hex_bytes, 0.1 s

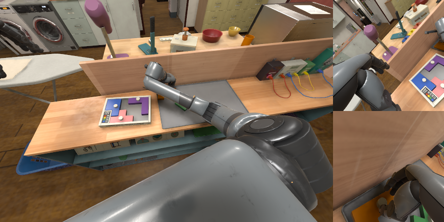R 3 532 560, -7 99 10, 81 0 58, 32, tips 17 23 123, 26 71 125, 6 71 125, -13 40 66. L -412 177 291, 0 100 1, -10 1 -99, 96, tips 17 13 122, 29 -106 123, 6 -107 125, -18 -107 121. Camera 601, 0 83 56, 100 0 0

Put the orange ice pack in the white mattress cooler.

7F980185B800800800AA3800800800800800800800800800800800800800800800800800800000800800800800800800800800800800800800
